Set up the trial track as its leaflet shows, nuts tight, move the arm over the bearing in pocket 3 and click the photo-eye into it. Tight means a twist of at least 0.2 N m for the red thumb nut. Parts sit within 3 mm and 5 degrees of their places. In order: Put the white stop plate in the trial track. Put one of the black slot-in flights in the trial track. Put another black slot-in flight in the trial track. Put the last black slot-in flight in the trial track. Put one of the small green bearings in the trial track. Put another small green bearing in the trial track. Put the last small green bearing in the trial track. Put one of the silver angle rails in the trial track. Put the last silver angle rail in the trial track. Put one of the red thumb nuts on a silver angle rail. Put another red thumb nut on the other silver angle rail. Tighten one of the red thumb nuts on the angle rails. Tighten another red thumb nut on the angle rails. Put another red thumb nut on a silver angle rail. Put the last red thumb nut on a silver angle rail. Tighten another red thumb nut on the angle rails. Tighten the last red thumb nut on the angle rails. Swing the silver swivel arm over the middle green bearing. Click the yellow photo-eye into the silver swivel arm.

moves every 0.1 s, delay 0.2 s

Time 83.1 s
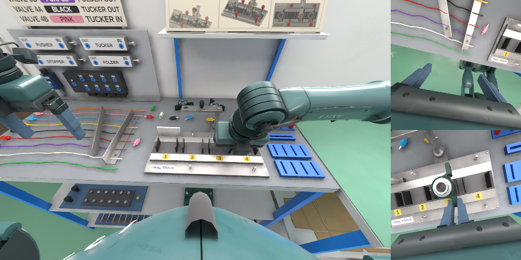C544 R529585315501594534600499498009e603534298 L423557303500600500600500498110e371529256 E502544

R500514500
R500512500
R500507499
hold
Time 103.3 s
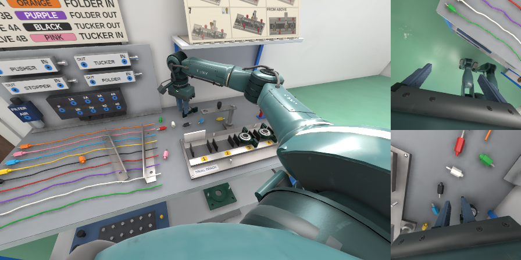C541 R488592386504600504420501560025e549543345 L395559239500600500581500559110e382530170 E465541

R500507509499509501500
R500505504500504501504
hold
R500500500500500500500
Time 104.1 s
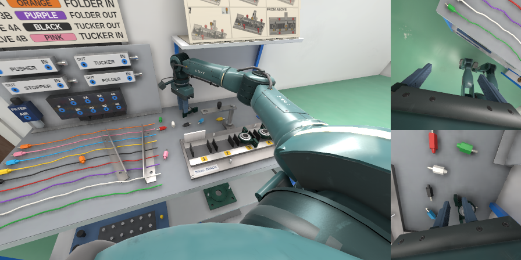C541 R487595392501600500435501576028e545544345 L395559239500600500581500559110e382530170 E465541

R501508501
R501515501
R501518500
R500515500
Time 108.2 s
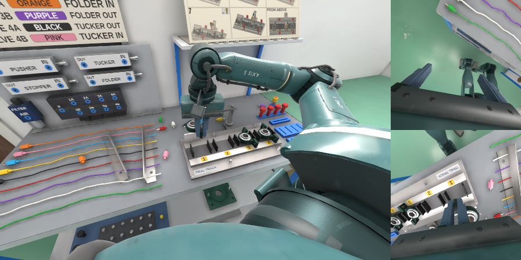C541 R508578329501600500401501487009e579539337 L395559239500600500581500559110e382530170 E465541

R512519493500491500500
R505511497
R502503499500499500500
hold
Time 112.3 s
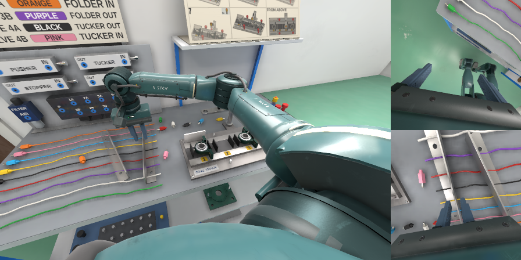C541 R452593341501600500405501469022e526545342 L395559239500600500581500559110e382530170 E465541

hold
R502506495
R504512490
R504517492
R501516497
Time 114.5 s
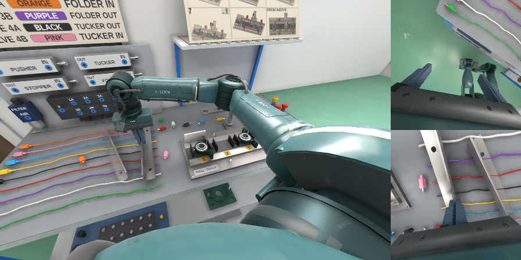C541 R453595338501600500405501469003e527546342 L395559239500600500581500559110e383531170 E465541

R503491500500495500500
R509483500500489500500
R526478500500485500500
R543478499500482500500
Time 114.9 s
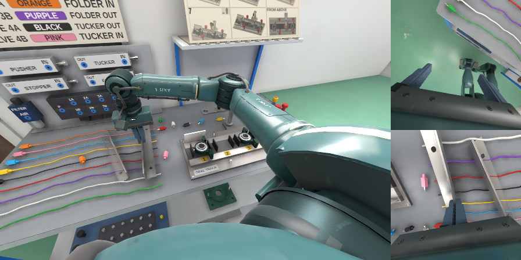C541 R454592338501600500407501464003e528546342 L395559239500600500581500559110e383530170 E465541

R551479499500481500500
R553479499499480499500
R553479499499481499500
R554479500500480499500
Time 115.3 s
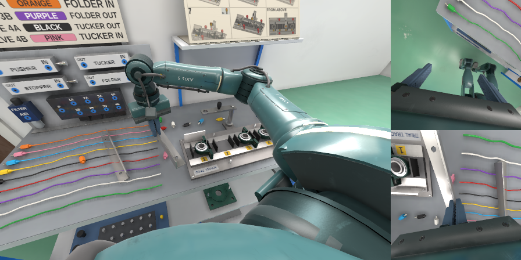C541 R471583338500600500419501442003e542542345 L395559239500600500581500559110e382531170 E465541

R554479500500480500500
R553480500499480500500
R554483500499481499500
R555485501500481499500
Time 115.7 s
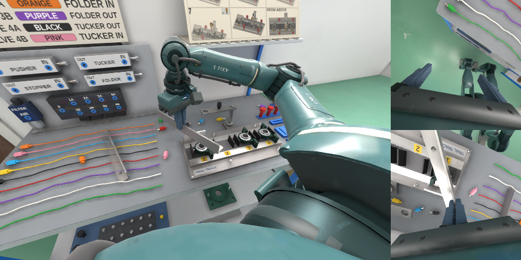C541 R493575338500600500439500421003e563540343 L395559239500600500581500559110e382531170 E465541

R556488502500480499500
R557491504500480500500
R553495507499480500500
R549498510499480499500
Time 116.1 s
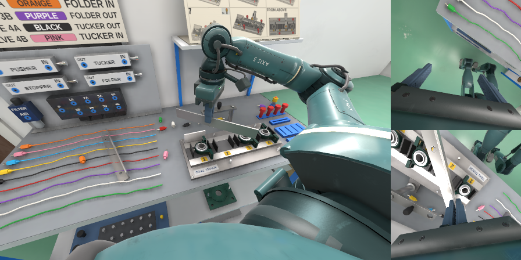C541 R516569339501600500464500407003e584539335 L395559239500600500581500559110e382531170 E465541

R541502514500481499500
R533505518500481499500
R524509523500481500500
R517513526500480500500
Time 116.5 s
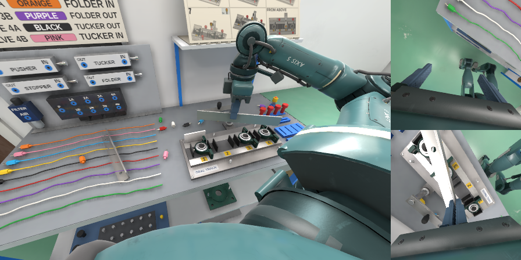C541 R535569344501600499491499400003e600539323 L395559239500600500581500559110e382531170 E465541

R512518524500481500500
R509521520501483499500
R506524515501488500500
R504528511500493500500
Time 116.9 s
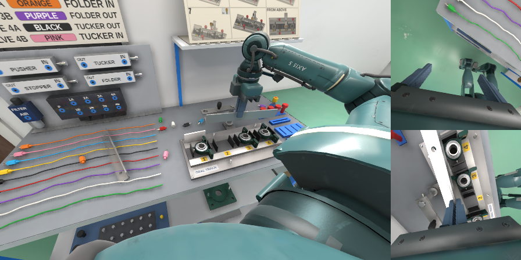C541 R542575354501600498519498402003e604540319 L395559239500600500581500559110e382531170 E465541

R502528506500496500500
R501525502501497500500
R500514500501498500500
hold
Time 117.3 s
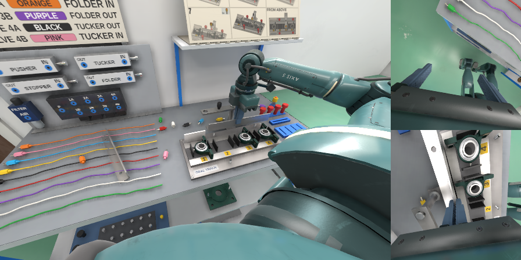C541 R543587358501600499529498404003e605540318 L395559239500600500581500559110e382530170 E465541

hold
R500499500
hold
R500502500
R499506500500500499500
R499509500
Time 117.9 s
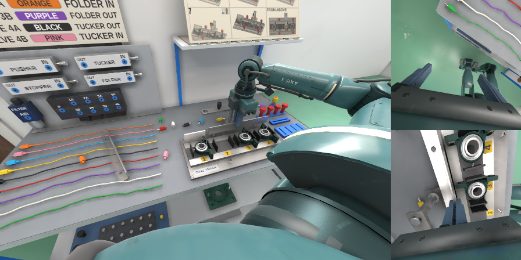C541 R543590358501600499531499405003e605541317 L395559239500600500581500559110e382531170 E465541

R499509500
R500507500
hold
hold
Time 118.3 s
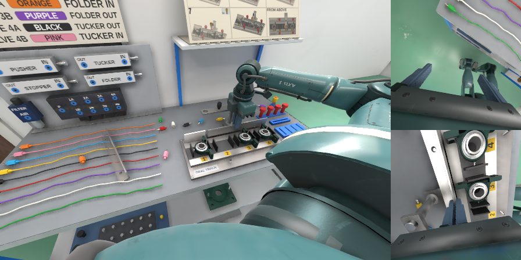C541 R543593358502600499531499405003e605541317 L395559239500600500581500559110e382530170 E465541

hold
R499506500
R499512500500500500514
R500510500500500500508
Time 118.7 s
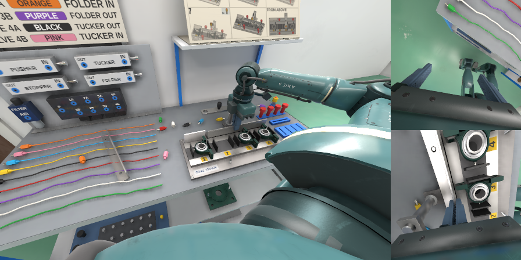C541 R543594358502600499531499405003e605541317 L395559239500600500581500559110e382530170 E465541

hold
hold
R500498499
R500487500
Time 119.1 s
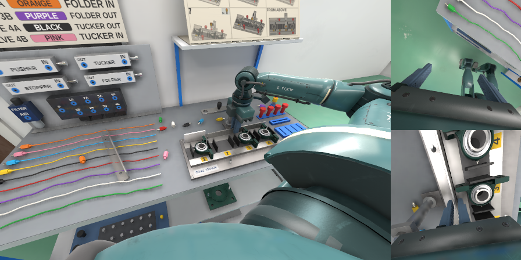C541 R543597358502600499531499405011e605541318 L395559239500600500581500559110e382530170 E465541

R498476499500501500500
R485472494500505500500
R469475487500509500505
R457481482500512500500e475501525 Le500501500
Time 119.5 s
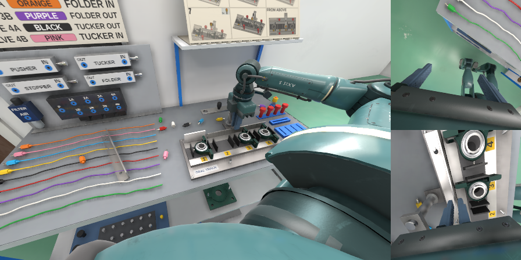C541 R542591358502600499529499404011e605541318 L395559239500600500581500559110e382530170 E465541

R452487480500514500500e470501528
R450490479500515500500e465500529
R449492478499515500500e461500529
R449491479500515500500
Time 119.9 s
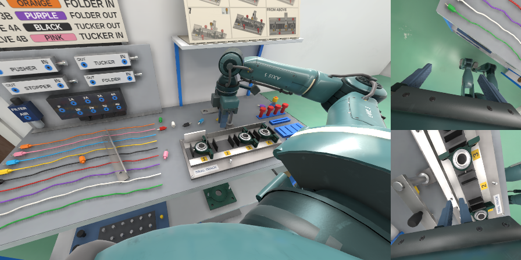C541 R524583350502600500512500401016e596541327 L395559239500600500581500559110e382531170 E465541

R450491480500515500500
R450491480500515501500
R449492481500516501504
R448495485500516501500
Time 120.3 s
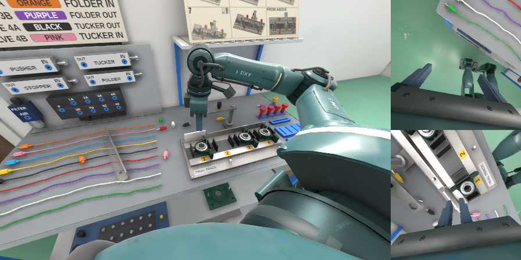C541 R503579341502600500490500400016e578541338 L395559239500600500581500559110e382531170 E465541

R446499489500516500500
R446502494500515500500e446494506
R445505498500515501500
R445508503500516501500
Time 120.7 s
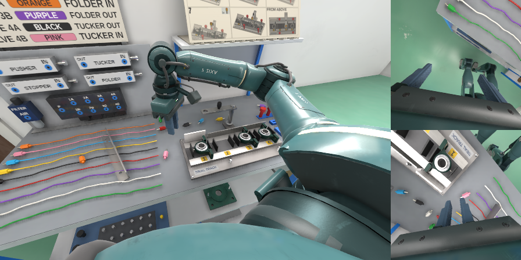C541 R481578335502600500468500405020e556540344 L395559239500600500581500559110e382531170 E465541

R446510505500515501500
R447511505500515501500
R447511506501515501500
R446510506501515501500
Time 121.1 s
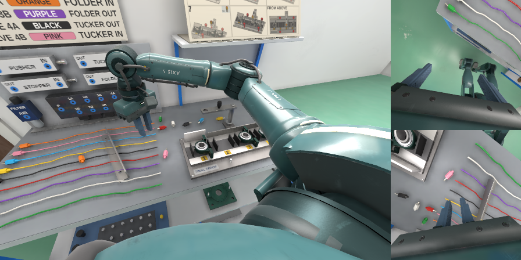C541 R458580336502600499448500415020e534538344 L395558239500600500581500559110e382530170 E465541

R445510506501515501504
R447511506500515501500
R452512506501513501500
R467516504501509501497
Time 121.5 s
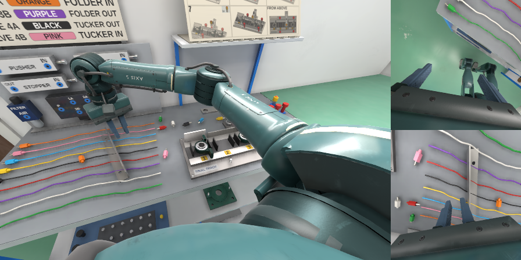C541 R436584338502600500430501428024e512539337 L395558239500600500581500559110e382530170 E465541

R482519503501505501500
R494514503
R498506502
hold
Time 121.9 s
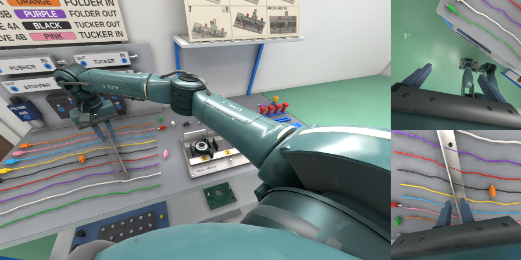C541 R424591339501600500422501437021e498540328 L395558239500600500581500559110e382530170 E465541

hold
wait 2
R505506496
R508513493
R507518494
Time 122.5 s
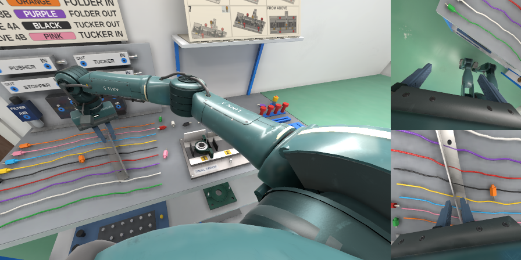C541 R423591339501600500423501437021e497541327 L395558239500600500581500559110e382530170 E465541

R503517497
R500511499
hold
hold
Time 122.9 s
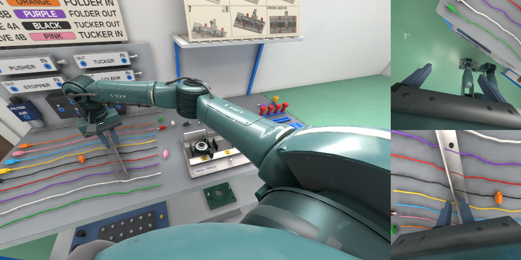C541 R426598337500600500423501437021e501544330 L395558239500600500581500559110e382530170 E465541

R500500500500500499478
hold
R500500500500500500500
hold
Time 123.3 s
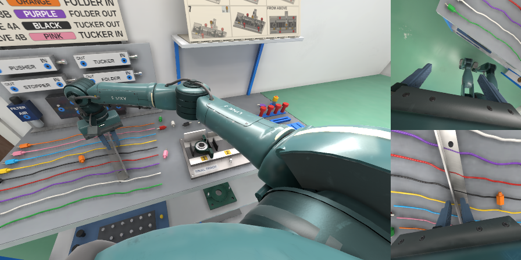C541 R426599337501600500423501437018e500545329 L395558239500600500581500559110e382530170 E465541

R500499500
R500494500
R500488500
R500486500
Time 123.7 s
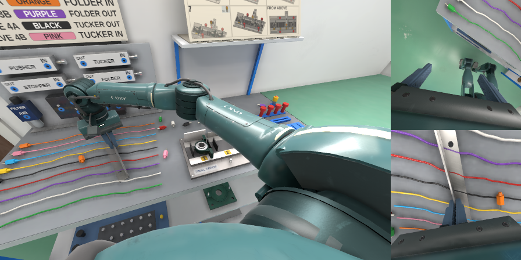C541 R426599337501600500422501437004e500545329 L395558239500600500581500559110e382530170 E465541

R500487500
R500491500
R500496500
hold
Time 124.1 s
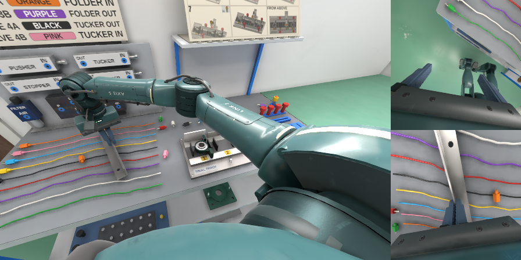C541 R426594337501600500422501437003e500543330 L395558239500600500581500559110e382530170 E465541

hold
R506488500500498500500
R515478499500496500500
R532475499500492500500
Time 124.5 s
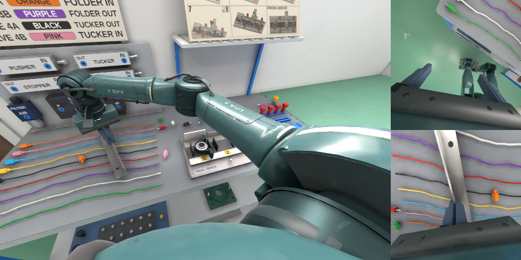C541 R426593337501600500423501437003e500542329 L395558239500600500581500559110e382530170 E465541

R547482498499488500500
R555484498499486500500
R556484497499486499500
R555484497500486499500
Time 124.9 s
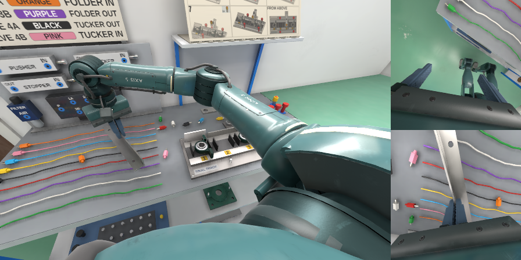C541 R438585337500600501430501429003e512539337 L395558239500600500581500559110e382530170 E465541

R554485497499485499500
R555485497499485499500e551491507
R556485497499486499500e553485503
R555485497500486500500
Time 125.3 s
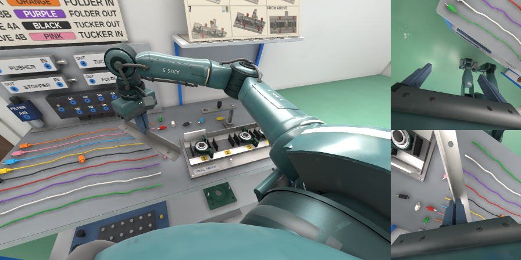C541 R463578335501600500449500414003e534538344 L395558239500600500581500559110e382530170 E465541

R554485497500486500500
R555484497499485499500
R556484497499485499500
R556485498499485499500
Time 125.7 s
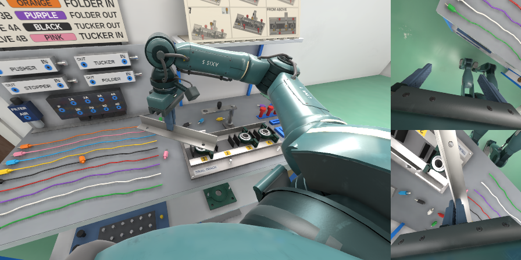C541 R486572334500600500467500406003e556535344 L395559239500600500581500559110e382531170 E465541

R556486498500486499500
R555491497500486499500
R556498497500485500500
R555508497499485500500
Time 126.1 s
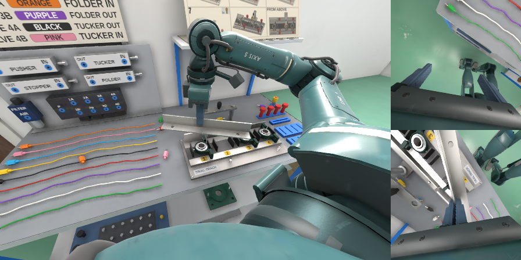C541 R509567334501600500487500401003e577535338 L395559239500600500581500559110e382531170 E465541

R554517497499485499500
R550525498499485499500
R548529498500485499500
R545530498500486500500
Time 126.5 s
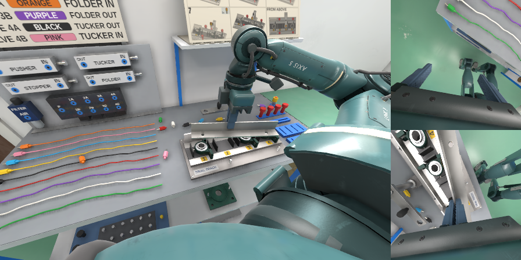C541 R531571332501600499509499400003e599538323 L395559239500600500581500559110e382531170 E465541

R540529497500488500500
R528528498500492500500
R514523499500496499500
R505514500500498499500
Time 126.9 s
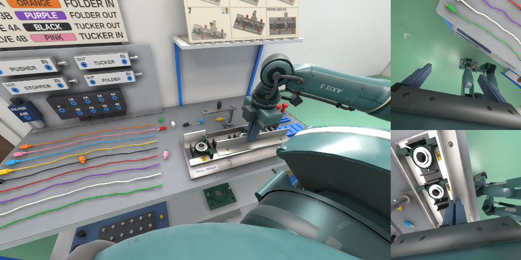C541 R549584332500600499528499404003e615539302 L395559239500600500581500559110e382531170 E465541

hold
hold
hold
R499504500
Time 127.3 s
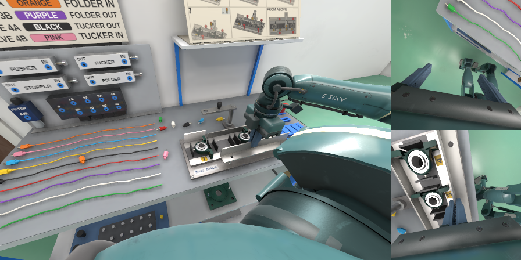C541 R551589331501600499531499405003e618538297 L395559239500600500581500559110e382531170 E465541

R499509500
R499510500
R500508500
R500505500
hold
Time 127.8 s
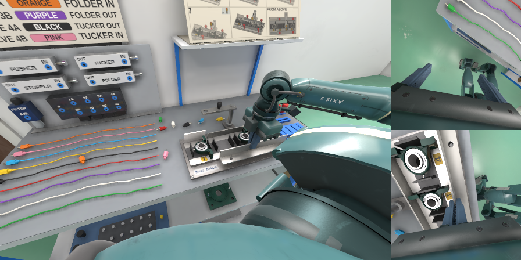C541 R551592331501600499531499405003e618538297 L395559239500600500581500559110e382531170 E465541

hold
hold
R500506500
R500512500500500500514
R500510500500500500508
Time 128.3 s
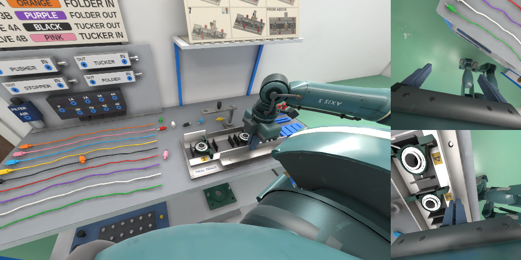C541 R551594331501600499531499405003e618538297 L395559239500600500581500559110e382531170 E465541

hold
hold
R500498500e499504501
R500489500
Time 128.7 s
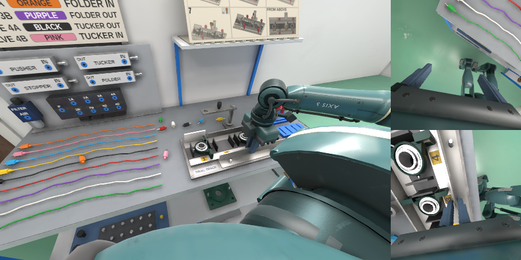C541 R551597331501600499530499405011e618537297 L395559239500600500581500559110e382531170 E465541

R500479499
R500470499
R500466500
R500469500
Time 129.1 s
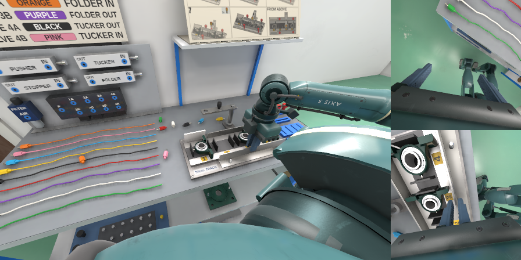C541 R551592331501600499530499405011e618538297 L395559239500600500581500559110e382531170 E465541

R500476500
R500487500
hold
hold
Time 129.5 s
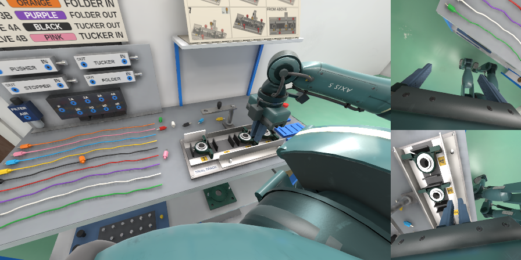C541 R551580331501600499531499405011e617539299 L395559239500600500581500559110e382531170 E465541

hold
B499498499
B498493496
B496486492
B494478489
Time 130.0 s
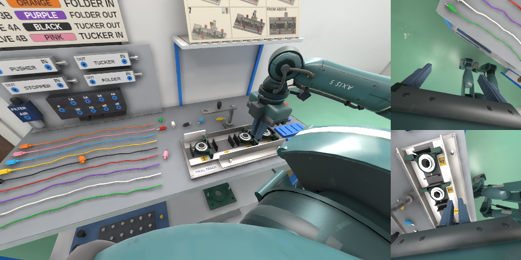C541 R551579331501600499530499405011e617539299 L395559239500600500581500559110e383531170 E465541

B493472486
B492469484
B491467482
B490466482
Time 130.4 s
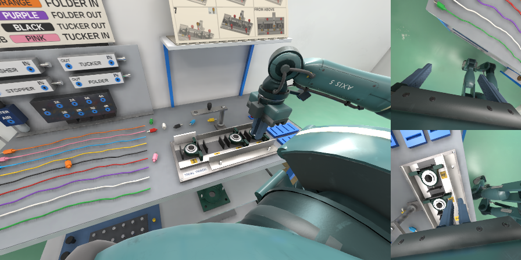C541 R551579331501600499530499405011e617539299 L395559239500600500581500559110e382531170 E465541

B491468483
B492471484
B493476487
B495483491
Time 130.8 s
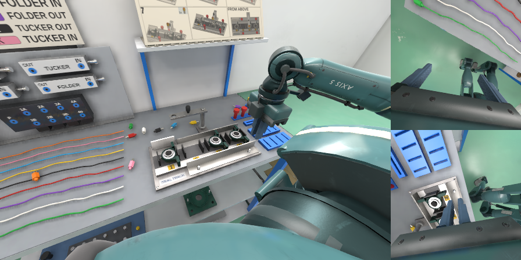C541 R551579331501600499530499405011e617539299 L395559239500600500581500559110e382531170 E465541

B497491495
B499496497
B499494497
B499487494
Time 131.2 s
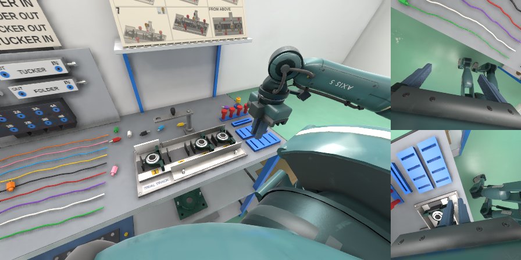C541 R551579331501600499530499405011e616539299 L395559239500600500581500559110e382531170 E464541

B497479490
B496473486
B495469484
B494466483
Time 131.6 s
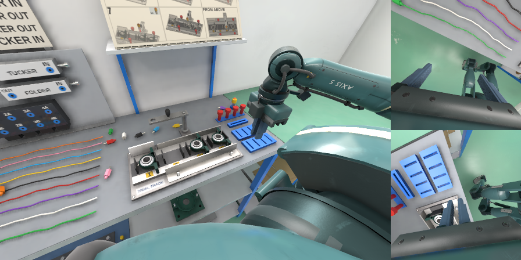C541 R551579331501600499530499405011e617539299 L395559239500600500581500559110e383531170 E465541

B494465483
B494466483
B495470484
B496475487
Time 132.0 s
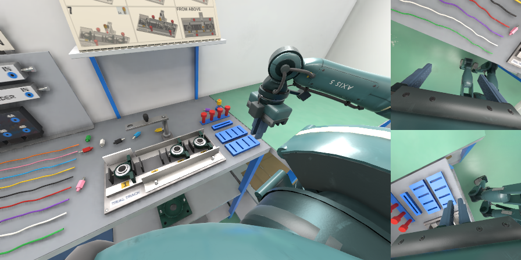C541 R551579331501600499530499405011e617539299 L395559239500600500581500559110e382531170 E465541

B497480490
B498486493
hold
hold
